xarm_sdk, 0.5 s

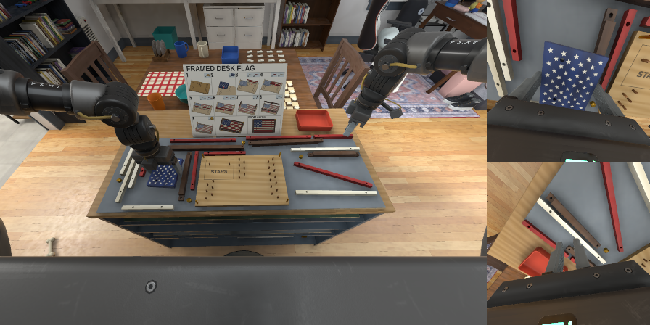R 594 -399 139, -1 0 -100, -85 52 0, 19. L 452 288 79, 0 0 -100, -6 -100 0, 96. Base. Head 0 56. Camera 121 0 626, 56 0 -83, 0 -100 0
right.set_servo_cartesian([594.5, -399.0, 138.9, 179.7, -0.1, -121.6])
right.set_gripper_position(151)
left.set_servo_cartesian([452.0, 288.2, 79.1, -179.8, -0.1, -3.3])
left.set_gripper_position(746)
base.move(0.0, 0.0, 0.0)
head.move(0.0, 56.1)

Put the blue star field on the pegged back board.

right.set_servo_cartesian([645.2, -409.2, 84.9, 180.2, 0.3, -100.7])
left.set_servo_cartesian([461.4, 241.6, 84.9, -179.7, 0.4, -24.0])
left.set_gripper_position(669)
